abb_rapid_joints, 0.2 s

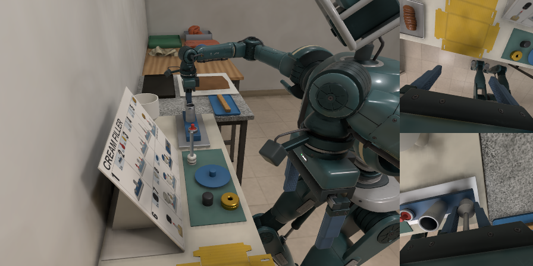R joints 97 73 -96 94 -88 91 -160, 445 -436 87, 0 0 -100, 2 -100 0, 34. L joints 122 80 -91 120 -68 113 -135, 321 349 237, 0 -1 -100, 0 -100 1, 110. Torso joints 353. Base. Camera 531 646 567, -11 -86 -50, -99 12 0
T_ROB_R: MoveAbsJ [97.2,73.4,-95.7,93.9,-88.2,91.1,-160.5], vmax, fine, tool0;
T_ROB_R: g_MoveTo 34.4;
T_ROB_L: MoveAbsJ [122.4,79.5,-90.7,120.0,-68.0,113.1,-134.8], vmax, fine, tool0;
T_ROB_L: g_MoveTo 110.0;
Set_torso [352.8];
Set_base [0.0,0.0,0.0];

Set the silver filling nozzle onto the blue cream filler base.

T_ROB_R: MoveAbsJ [95.6,73.5,-96.2,94.2,-89.0,89.1,-160.3], vmax, fine, tool0;
T_ROB_R: g_MoveTo 0.0;
Set_base [0.1,0.1,0.0];
